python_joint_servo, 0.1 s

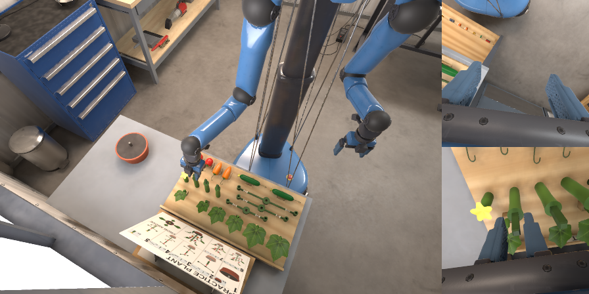R joints 35 1 95 2 -89 -15, 402 -430 140, 11 -4 -99, 34 94 0, 26. L joints 0 -24 136 0 -112 0, 275 216 244, 0 0 -100, 0 100 0, 94. Torso joints 845. Base. Camera 813 -245 1158, -49 -7 -87, -11 99 -2
right.servo_j([0.606, 0.011, 1.661, 0.032, -1.556, -0.255])
right.gripper.move(0.026)
left.servo_j([-0.001, -0.421, 2.376, -0.003, -1.953, 0.000])
left.gripper.move(0.094)
torso.move(0.845)
base.move(0.000, 0.000, 0.000)

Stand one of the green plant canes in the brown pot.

right.servo_j([0.606, 0.012, 1.651, 0.033, -1.545, -0.255])
